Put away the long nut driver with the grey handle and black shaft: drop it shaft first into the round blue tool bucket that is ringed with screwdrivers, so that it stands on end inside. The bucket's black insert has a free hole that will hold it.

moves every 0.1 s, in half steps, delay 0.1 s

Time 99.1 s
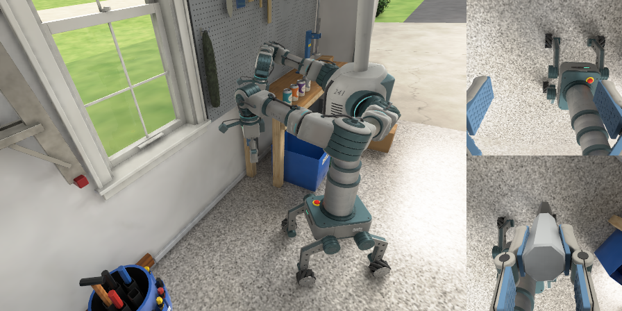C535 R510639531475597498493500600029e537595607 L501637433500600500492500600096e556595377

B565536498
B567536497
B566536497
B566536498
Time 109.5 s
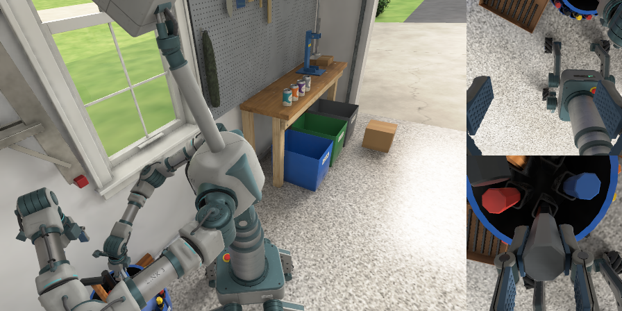C535 R354766403475597503512500599029e400683467 L373662358500600500496500600096e419642302

R502568501
R504552499
R504536501
R502522501
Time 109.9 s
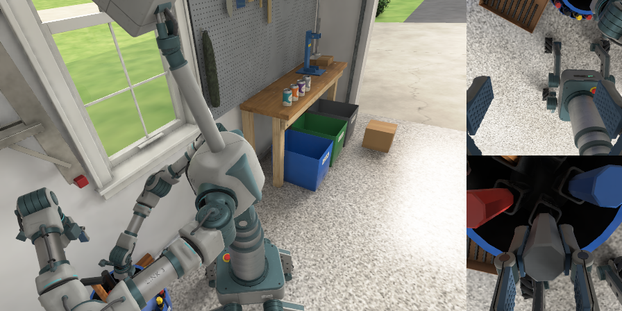C535 R354780402476597503512500599029e405689461 L373662358500600500496500600096e419642302

R502514501
R502506501
R502498501500500500500
hold
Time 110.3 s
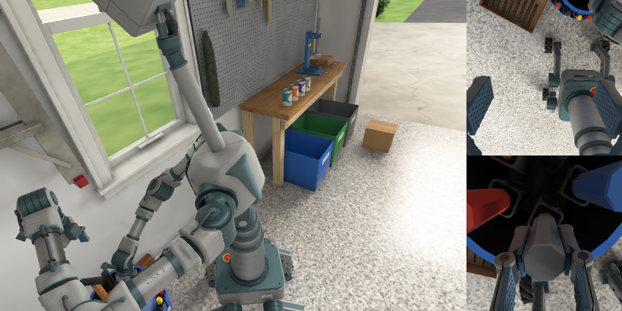C535 R354783402476597504512499599029e406691459 L373662358500600500496500600096e419642302

hold
R502496501500500500523
hold
hold
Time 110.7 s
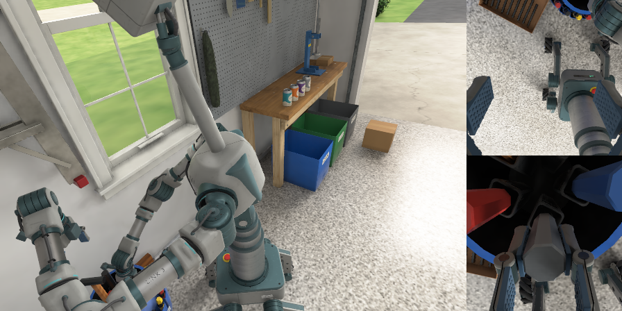C535 R354783402476597504512499599042e406691458 L373662358500600500496500600096e419642302

R501496504
hold
hold
R504482501
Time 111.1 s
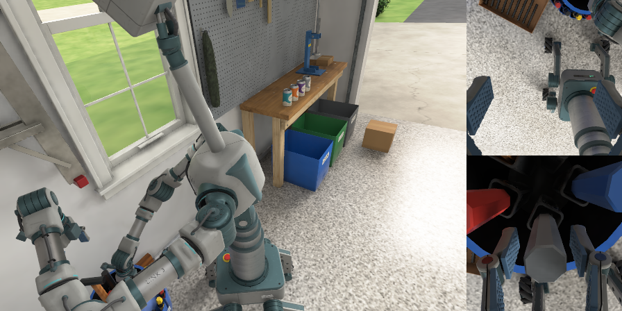C535 R354784403476597504512499599052e406691459 L373662358500600500496500600096e419642302

R509454502
R515428500
R519410501
R527402498
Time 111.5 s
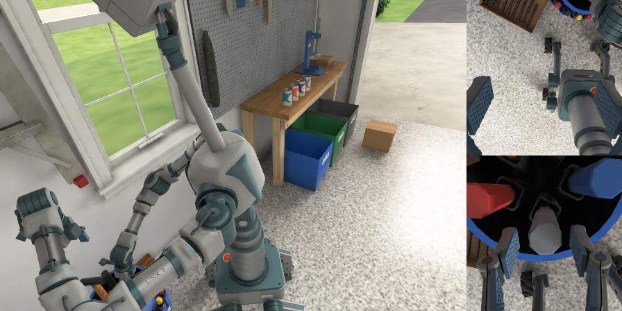C535 R356770402475597504512500599052e400684467 L373662358500600501496499600096e419642302

R532400497e477462534
R543406496499500498540
R551410495501500498540
R551420495501500498540
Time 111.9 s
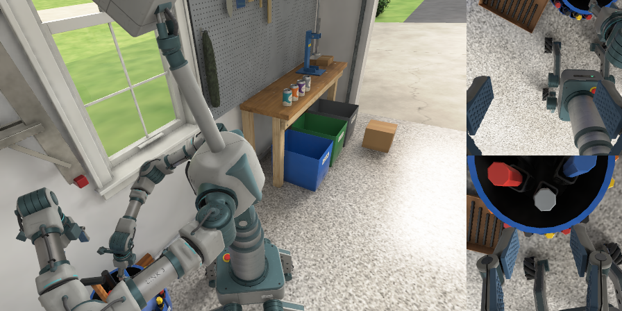C535 R365750401475597503512500599063e395676475 L373662358500600501496499600096e419642302

R543434496501500498533
R529458498
R515480500
hold
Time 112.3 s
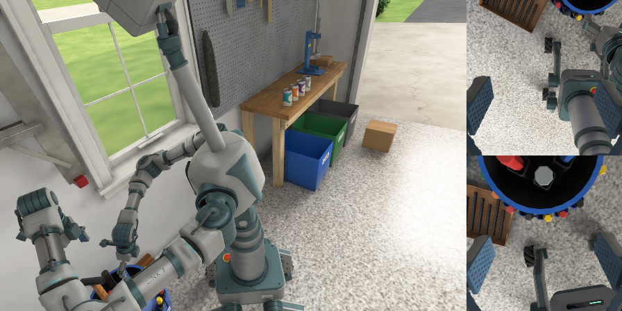C535 R371741400476597504512499599096e394672476 L373662358500600501496499600096e419642302

hold
hold
hold
hold
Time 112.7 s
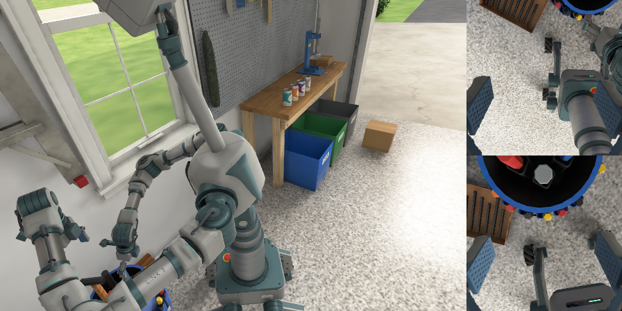C535 R371741400476597504512499599096e394672476 L373662358500600500496500600096e419642302

hold
hold
hold
hold
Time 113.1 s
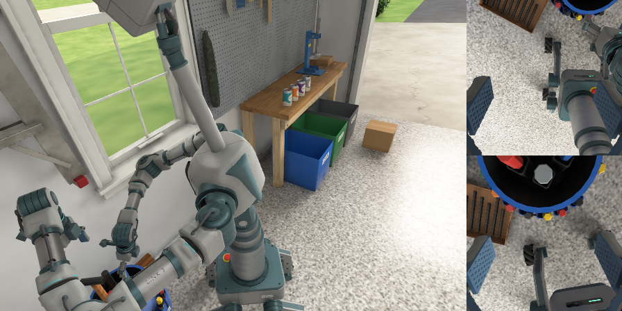C535 R371741400476597504512499599096e394672476 L373662358500600500496500600096e419642302

done
